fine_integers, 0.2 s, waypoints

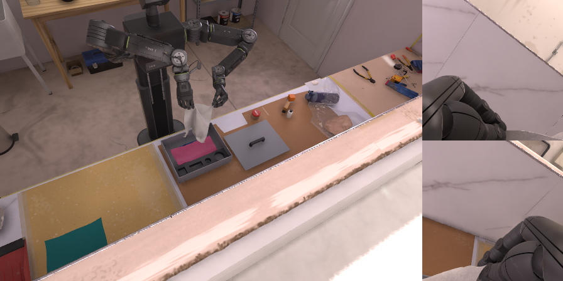R 550 -49 439, 10 13 -99, 93 -37 4, 0, tips 13 37 105, 20 43 106, 4 41 106, -11 38 102, -23 40 92. L 516 97 352, 43 -89 -16, -90 -42 -8, 0, tips 12 -36 105, 17 -42 105, 4 -40 106, -10 -38 102, -23 -40 92. Base. Camera 1190 -386 1248, -46 33 -83, 50 86 7
54970,-4895,43886,-25467,-17304,-2385,0,1258,3681,10532,1967,4327,10588,359,4054,10612,-1053,3791,10175,-2326,3998,9159,51577,9695,35231,16450,-11259,14753,0,1216,-3596,10534,1706,-4160,10530,374,-3961,10650,-1033,-3829,10236,-2327,-3985,9182,0,0,0

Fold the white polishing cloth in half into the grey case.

55098,-5312,43461,-24968,-18020,-2153,0,1395,5092,9997,1745,3446,10241,375,3606,10339,-1053,3785,10175,-2355,4031,9202,52281,10611,35396,16590,-11318,13668,13,1413,-4998,10011,1645,-3258,10168,407,-3437,10363,-1032,-3902,10234,-2317,-4016,9173,-5,9,1
